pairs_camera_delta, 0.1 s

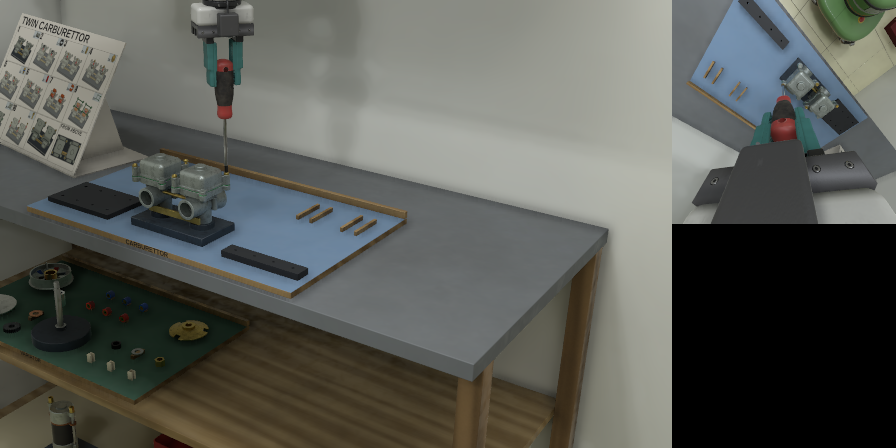R -190 -248 1600, -2 92 39, -93 12 -34, 31. Base. Camera 705, 2 -92 -39

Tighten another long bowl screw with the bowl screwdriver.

position x=-1 y=+2 z=+2 rotation rx=-0.5 ry=+27.2 rz=+11.7 grip=-10 | base forward=+0 left=+0 turn_left=+0.0
